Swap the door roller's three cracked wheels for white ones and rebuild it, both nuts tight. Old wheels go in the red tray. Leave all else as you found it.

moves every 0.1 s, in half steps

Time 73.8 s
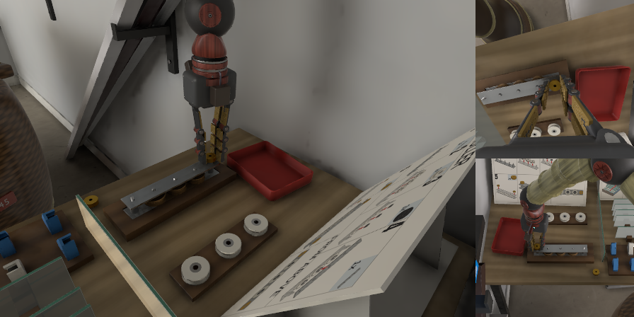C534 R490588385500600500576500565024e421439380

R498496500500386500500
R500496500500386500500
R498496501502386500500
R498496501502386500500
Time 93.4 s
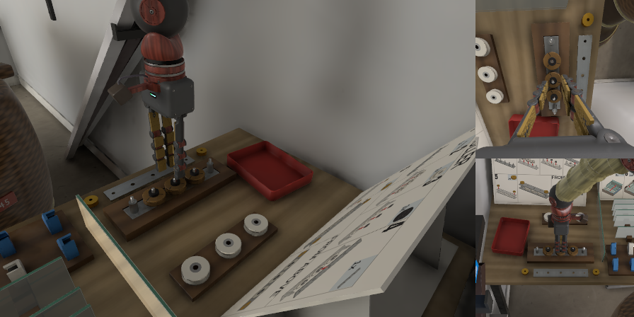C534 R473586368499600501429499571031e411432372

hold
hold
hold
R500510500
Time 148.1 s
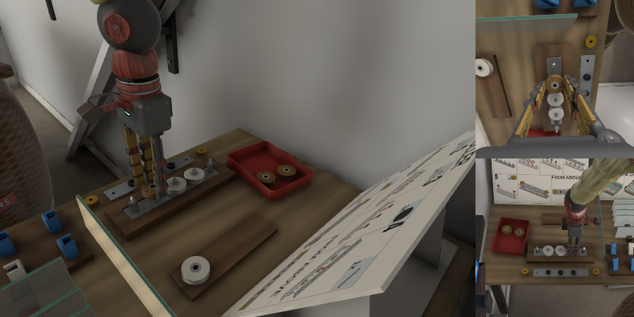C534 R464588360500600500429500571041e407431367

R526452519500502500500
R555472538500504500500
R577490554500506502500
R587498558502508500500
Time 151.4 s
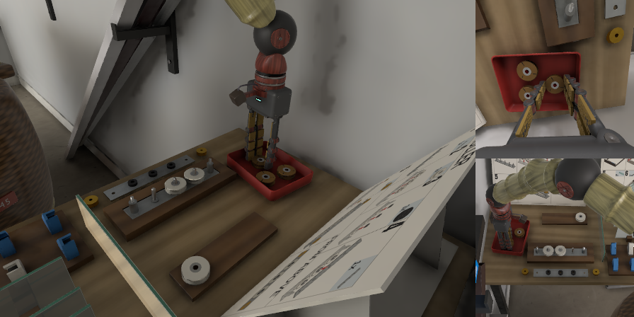C534 R520598398500600500441500581041e440460388

R496500499500500500510
hold
hold
hold
hold
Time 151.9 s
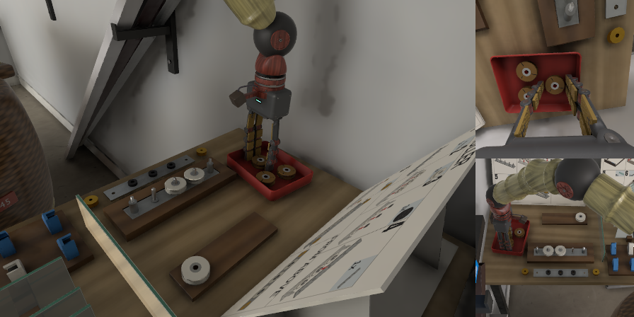C534 R520599398500600500441500581052e440461388

R498494500
hold
hold
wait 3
R496494499
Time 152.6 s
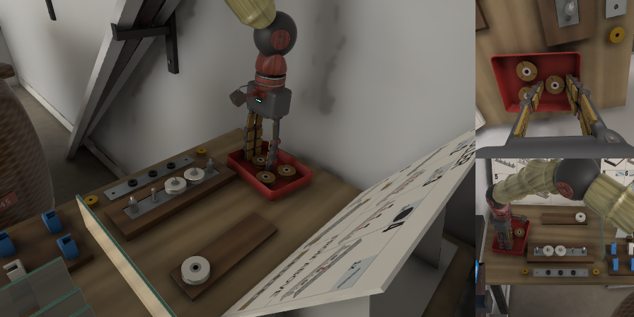C534 R520599398500600500441500581051e440461388

hold
hold
hold
R496480499
R496460499
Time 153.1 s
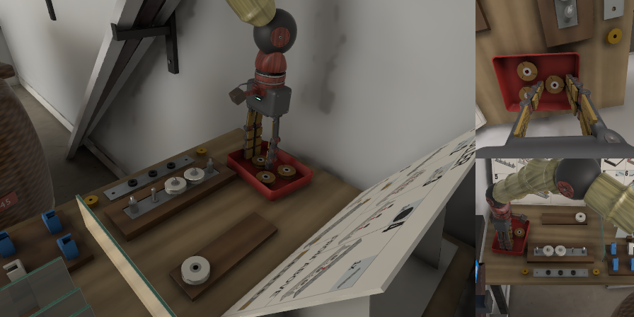C534 R519596398500600500441500581052e439460388

R498442500
R496438493500500500505
R486448466
R474464436502498500500
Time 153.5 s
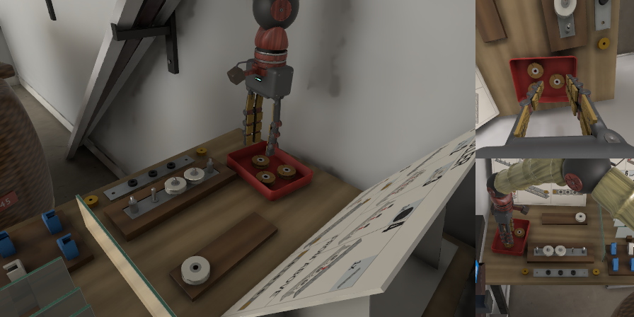C534 R518586394500600500441500580051e435452386

R462482410502494500500
R457492397500494500500
R454498394500494502500
R457496397500494502500
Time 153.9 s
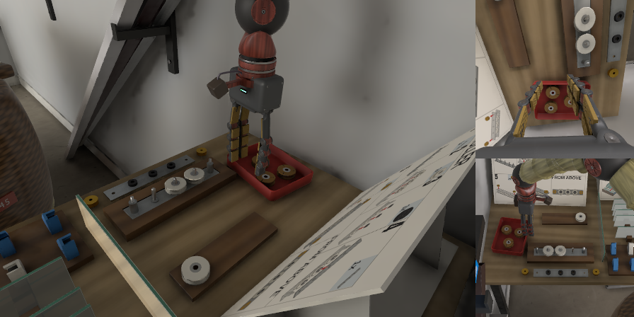C534 R510585375500600501437500578057e430446375

R455496396498494501500
R456496394498494500500
R456496394498494500500
R456496394500494500500
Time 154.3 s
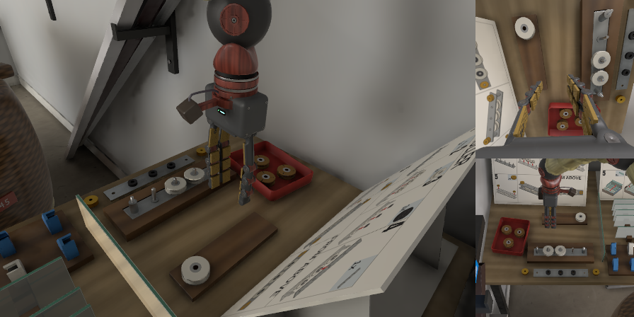C534 R501585350500600501433500575056e425443364

R456498394500494500500
R456496394498494501500
R455496396498494501500
R460500402
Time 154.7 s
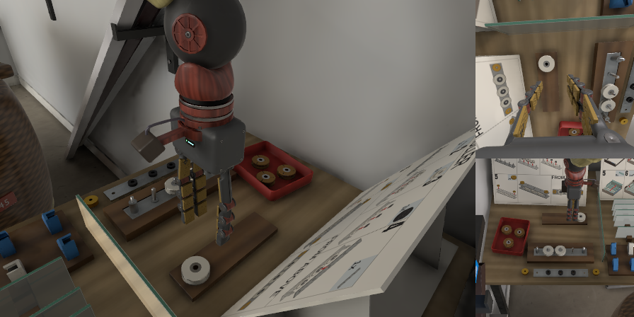C534 R492585328500600501430500572056e421441353

R469514426498498500500
R481528458498498500500
R492522484
hold
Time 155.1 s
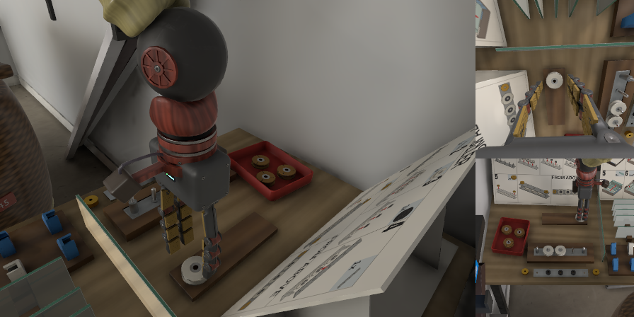C534 R489589320500600501429500571056e421444346

hold
hold
R498514501
R498532500
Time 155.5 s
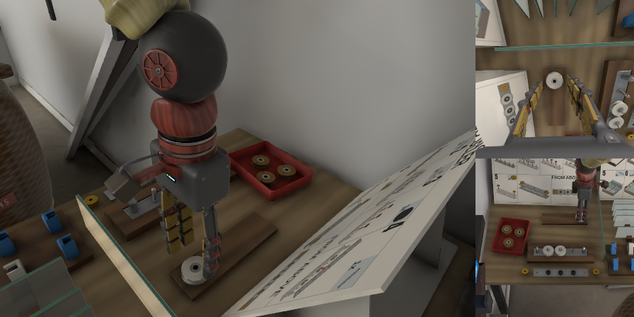C534 R489591320500600500430500571056e421444347

R498538500
R498528500
R498512501
hold
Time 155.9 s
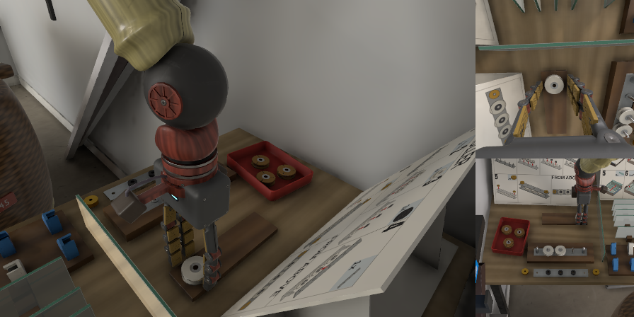C534 R489597320500600500430500571056e424448346

hold
R496496499500500500475
hold
hold
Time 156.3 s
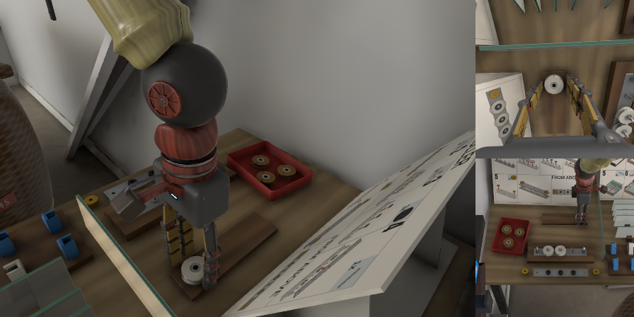C534 R489597320500600500430500571054e424448346

hold
hold
hold
hold
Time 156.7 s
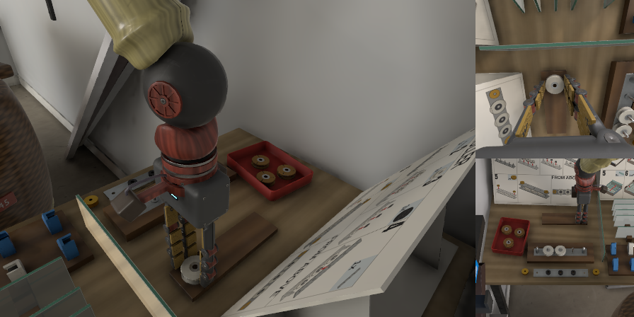C534 R489597320500600500430500571042e424448346

hold
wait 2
R498498500
hold
R498500500
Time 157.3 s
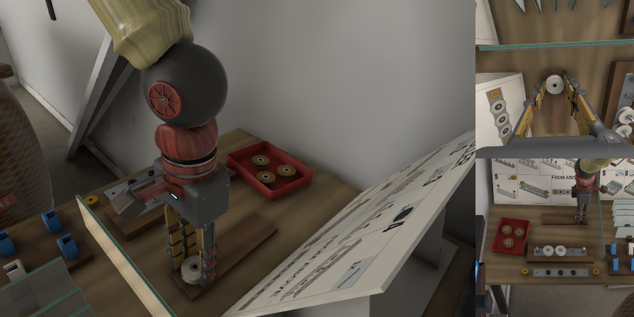C534 R489597320500600500430500571041e424448346

hold
hold
R498484500
R498466500
R498444500
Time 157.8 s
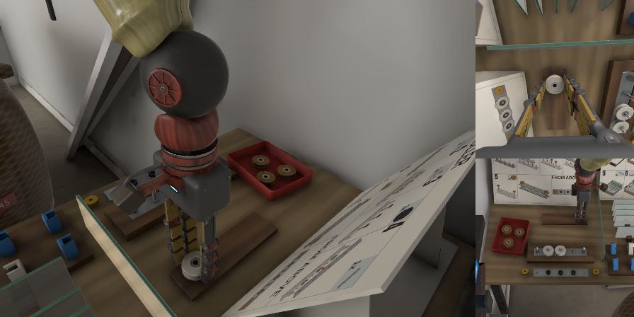C534 R489593321500600500430500571041e423447346

R493438504
R479448526
R462466553
R448484576
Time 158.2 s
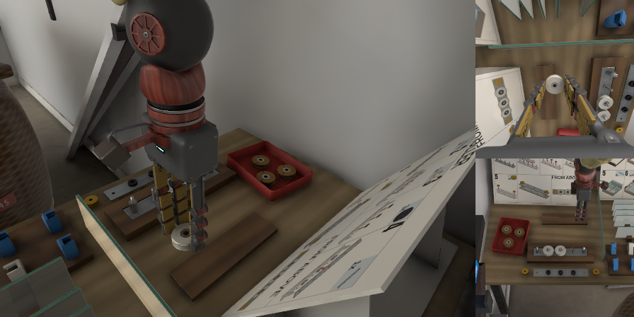C534 R484584328501600500430501571041e416438351

R444492585
R441496589
R441496589
R441496589
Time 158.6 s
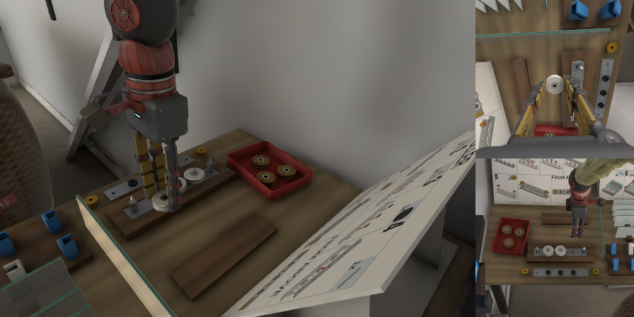C534 R472584347500600499430501571041e409432360

R442500585
R458508564
R472516538
R487510518
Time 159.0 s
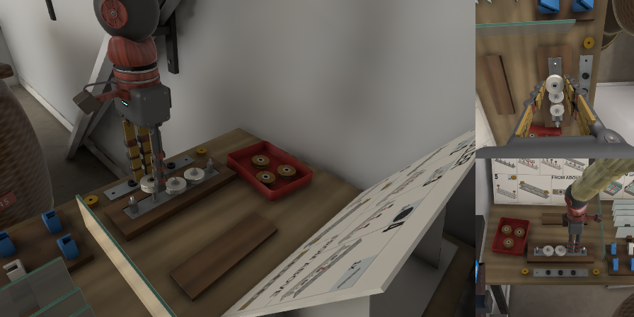C534 R464586359500600500430500571041e406430367

hold
R498496500
hold
hold
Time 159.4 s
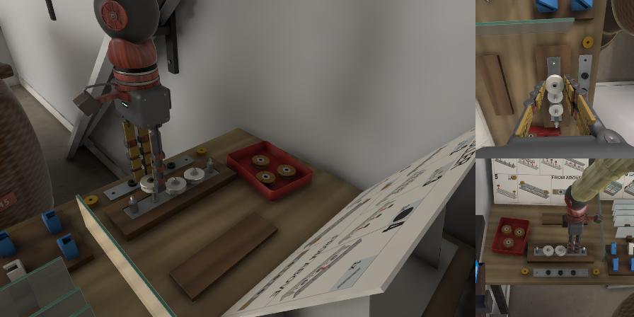C534 R464586360500600500430500571041e406430367

R499502498
R499508498
R498512500
R498510500
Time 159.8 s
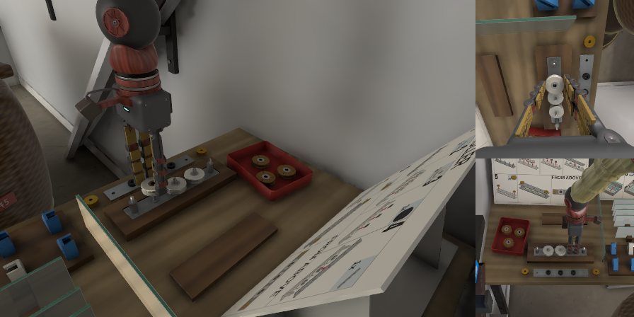C534 R464588359500600500430500571041e407431367

R496504499
hold
hold
R496508499
R496520499
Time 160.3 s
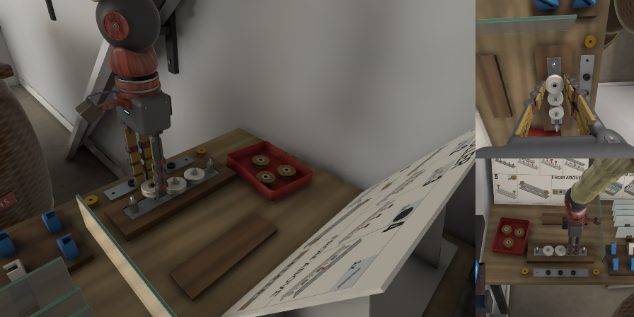C534 R464590359500600500430500571041e408432367

R498524500
R498518500
R498508500
hold
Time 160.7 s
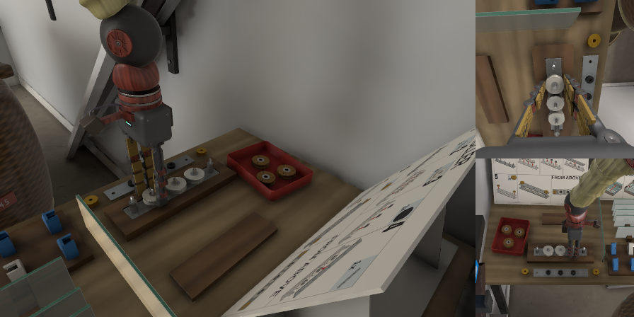C534 R464595359500600500430500571041e411435367

hold
R498498500500500500511
R498498500
hold
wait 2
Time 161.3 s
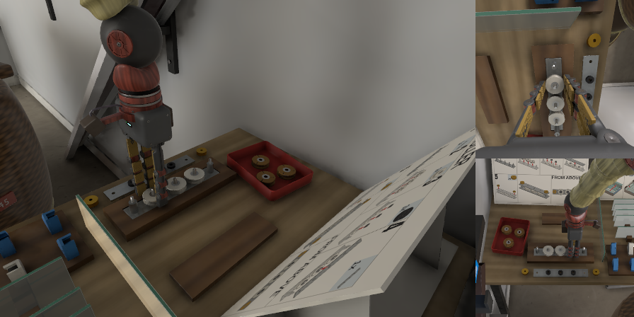C534 R464595359500600500430500571041e411435367

hold
hold
hold
hold
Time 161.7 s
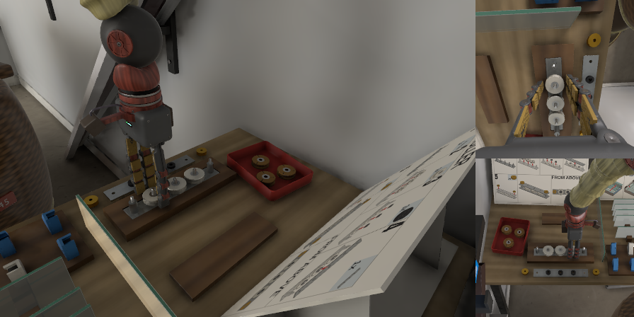C534 R464595360500600500430500571053e411435367

hold
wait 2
R496468499
R493442502500500500478
R473442524
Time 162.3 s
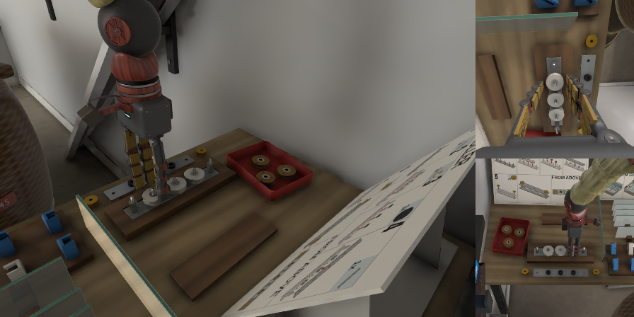C534 R464589360500600500430500571053e407431367

R447466549
R430494567
R428512569
R447532547
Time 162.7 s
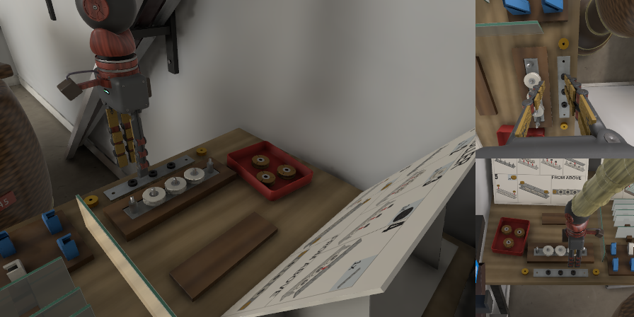C534 R451586372500600499430501571042e399426374

R474542522
R490530506
hold
R496496499
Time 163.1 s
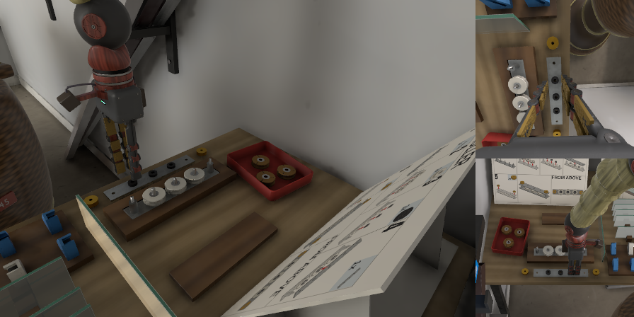C534 R449593375500600500430500571031e402429375

hold
hold
hold
R500498500
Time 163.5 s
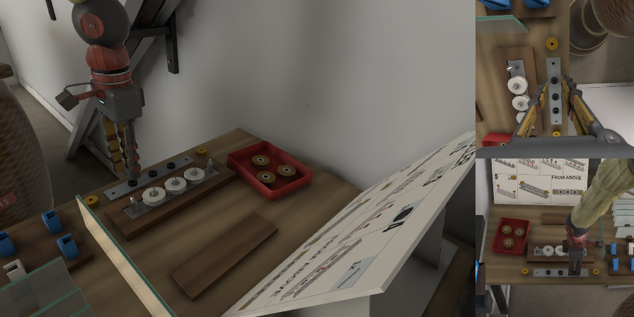C534 R448593375500600500430500571031e402429375

R500498500
hold
R498498500
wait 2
R498510500
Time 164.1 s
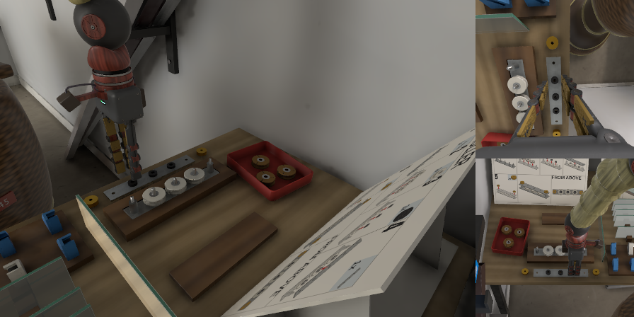C534 R449593375500600500430500571031e403430375

R496522499
R496526499
R499520498
R496512499
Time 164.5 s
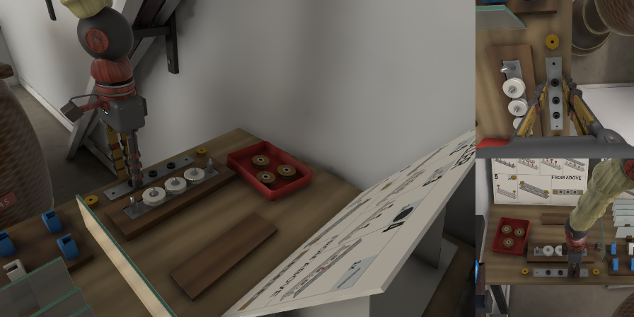C534 R449598375500600500430500571031e407433375

R496504499
hold
hold
R498496500500500498482
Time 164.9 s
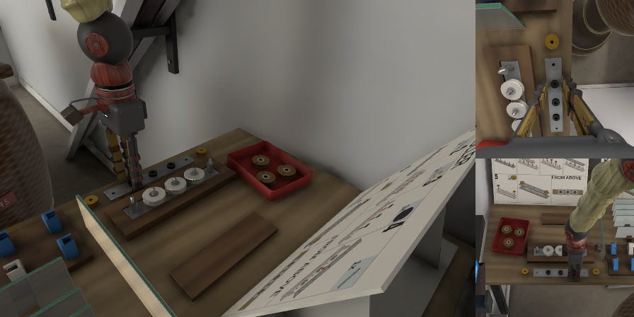C534 R448599375500600500430500571031e407434375

hold
hold
hold
R498498500
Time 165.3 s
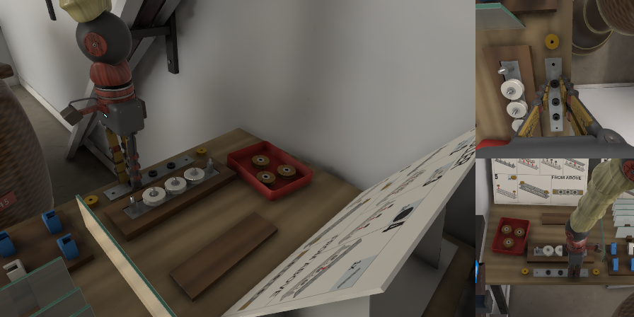C534 R448599375500600500430500571018e407434375

hold
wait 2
R498498500500500500493
R498498500500500500504
R498500500
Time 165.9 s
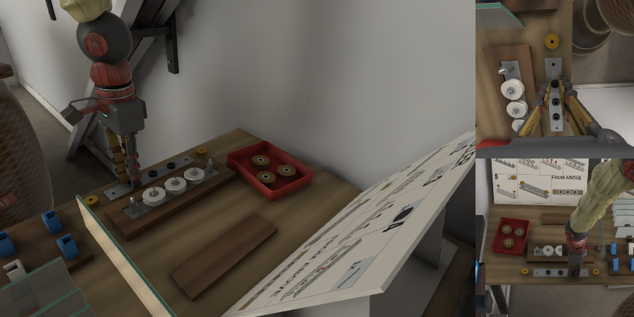C534 R448599375500600500430500571017e407434375

hold
hold
hold
hold
R496482499
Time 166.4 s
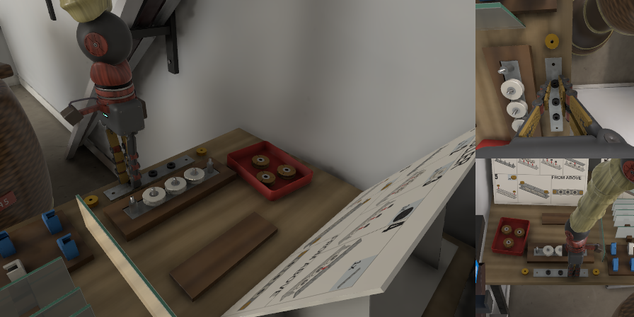C534 R448599375500600500430500571017e407434375

R496462499
R499442498
R501436494
R520446476
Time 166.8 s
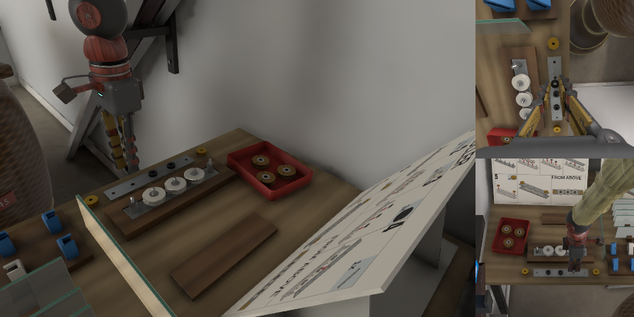C534 R449588375501600500430501571017e399427375

R542466457
R562484439
R568496434
R552506447
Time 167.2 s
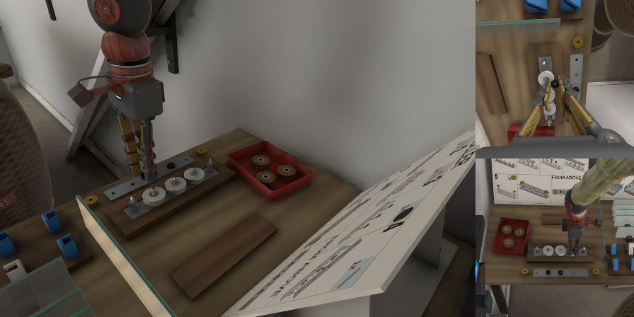C534 R460585364500600501430499571017e403428369

R528512468
R510508486
hold
R496498499
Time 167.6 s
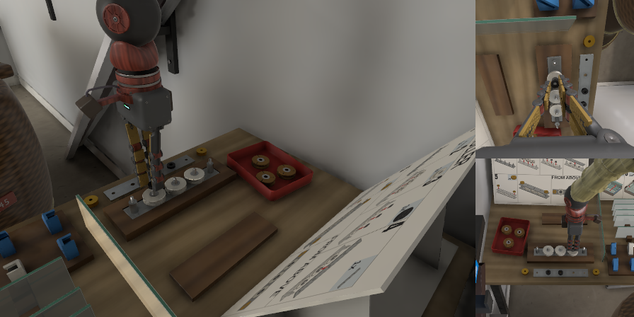C534 R465587360500600500430500571017e407431367

hold
hold
hold
R498502500
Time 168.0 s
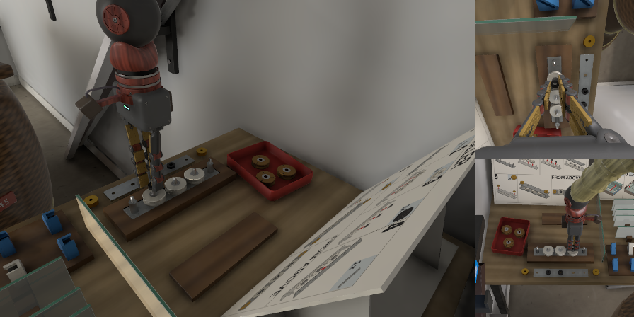C534 R465587359500600500430500571017e407431367

R498508500
R496510499
R496510499
hold
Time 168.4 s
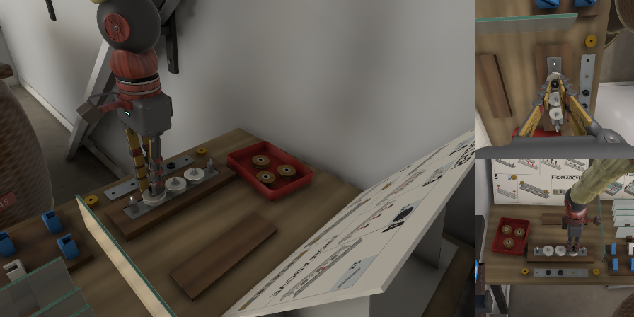C534 R465590359500600500430500571017e408432367

hold
R498496500
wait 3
R498504500
R498510500
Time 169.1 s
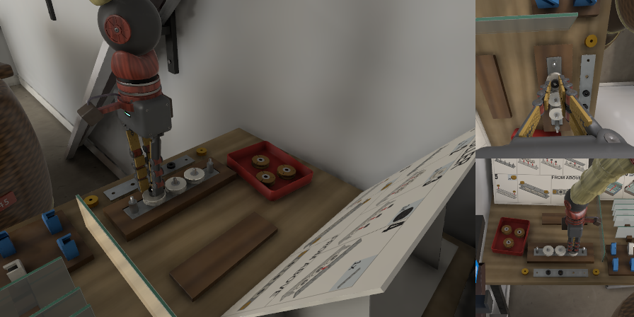C534 R465590359500600500430500571017e409433367

hold
hold
hold
R498498500500500500510
hold
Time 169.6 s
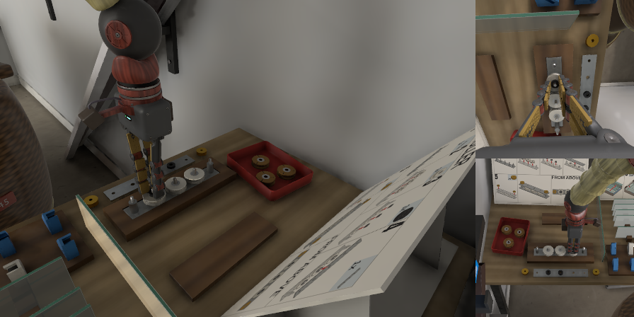C534 R465592359500600500430500571017e410433367

hold
hold
hold
hold
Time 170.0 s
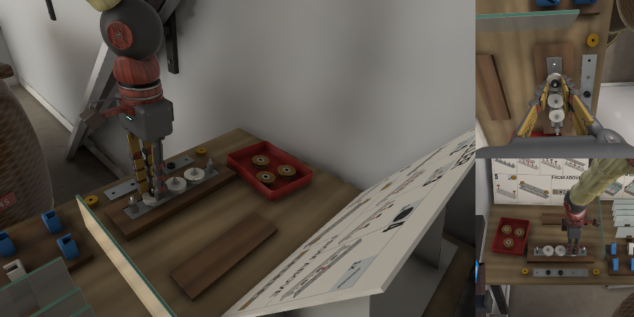C534 R465592360500600500430500571027e410434367

hold
hold
hold
R498472500
R499450506500500500503
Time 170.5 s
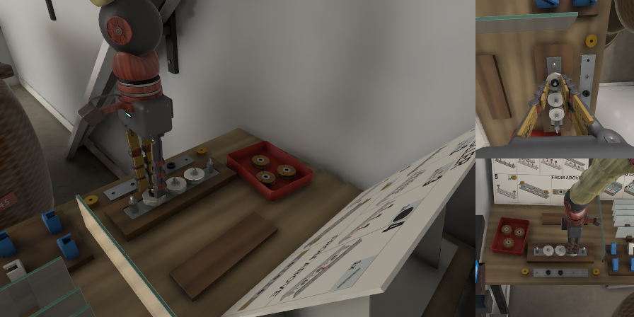C534 R465589360500600500430500571027e409432367

R500452535
R499474572
R505488598
R505496606
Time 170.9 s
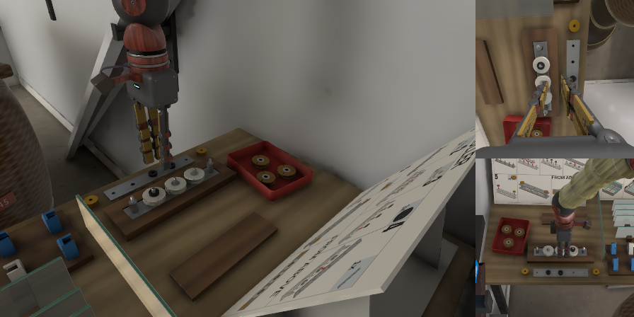C534 R465584376500600499430501571031e405429374

R503510606
R501524595
R499538564
R497542528
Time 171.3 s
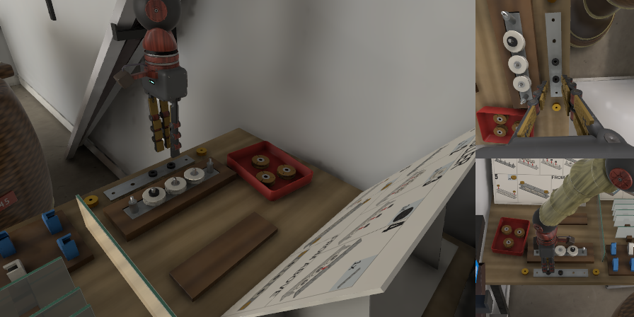C534 R466590393499600499430500571030e409432384

R499528506
hold
hold
hold
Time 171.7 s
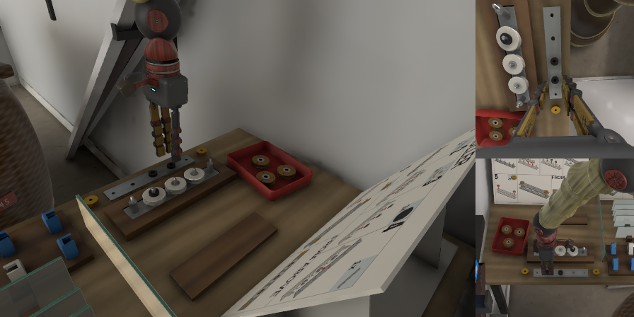C534 R466593393500600500430500571030e411434385

hold
hold
R498510500
R496522499
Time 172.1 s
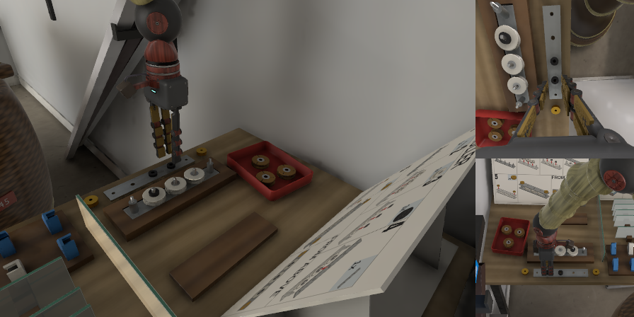C534 R466595393500600500430500571030e412435385

R494526499
R496520499
R498512500
R498504500
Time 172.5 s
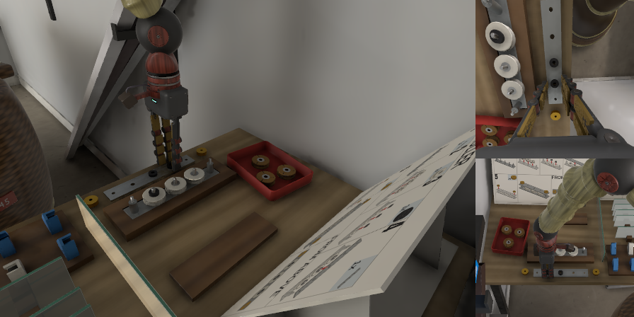C534 R466599393500600500430500571030e415438385

hold
R496498499500500500482
hold
hold
hold
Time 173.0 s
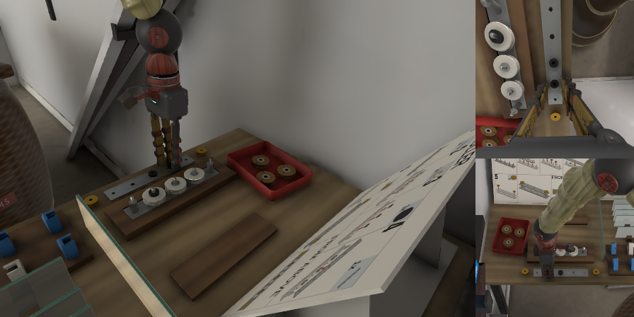C534 R466599393500600500430500571025e415439385

hold
hold
hold
R498496500500500498493
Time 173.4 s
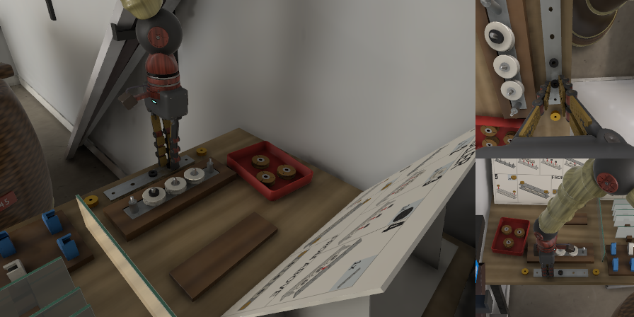C534 R466599393500600500430500571017e415439385

R498496500500500498504
R498498500
hold
R499500498
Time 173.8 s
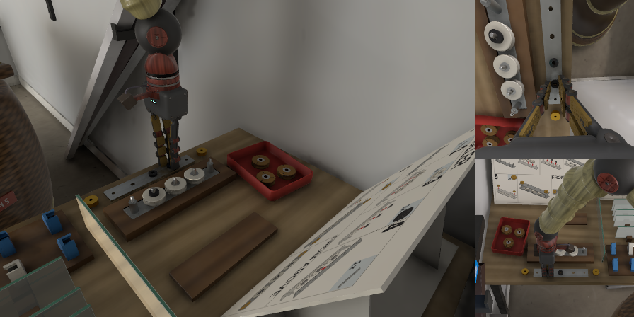C534 R466599393500600500430500571017e415439385

hold
hold
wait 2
R496482499
R496462499
